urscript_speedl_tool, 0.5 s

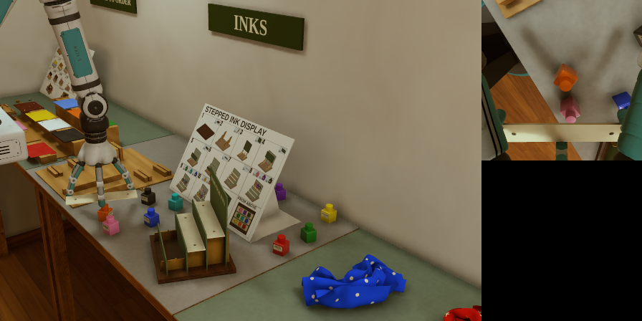R -396 662 1371, -1 100 -1, 78 0 -62, 158, tips 0 -119 127, 112 -36 129, 52 73 146, -50 69 146, -87 -26 146. Base. Camera 1617, 0 38 92, 100 0 0

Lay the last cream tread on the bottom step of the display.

speedl(in_tool([-0.094, 0.153, -0.006, -0.05, 0.05, -1.17]), a=5)
rq_move(0)
set_thumb([0.000, 0.000, 0.000])
set_index([0.000, 0.000, 0.000])
set_middle([0.000, 0.000, 0.000])
set_ring([0.000, 0.000, 0.000])
set_little([0.000, 0.000, 0.000])
set_base([0.000, 0.000, 0.000])
